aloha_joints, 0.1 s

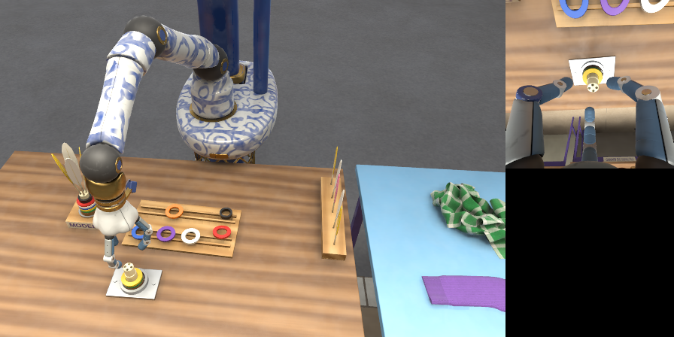R joints 23 49 20 69 -18 61 -56, 646 -120 122, 8 -2 -100, 57 82 3, 59, tips 0 -37 147, 33 19 146, -33 19 147. Torso joints 571. Base. Camera 1155 207 885, -72 -5 -69, -7 100 1
[0.399, 0.849, 0.356, 1.204, -0.311, 1.059, -0.984, 0.42, 0.000, -0.037, 0.147, 0.033, 0.019, 0.146, -0.033, 0.019, 0.147, 0.571, 0.000, 0.000, 0.000]

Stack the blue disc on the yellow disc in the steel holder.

[0.502, 0.641, 0.397, 1.558, -0.336, 0.816, -1.095, 0.42, 0.000, -0.037, 0.147, 0.033, 0.018, 0.147, -0.033, 0.019, 0.147, 0.570, 0.000, 0.000, 0.000]
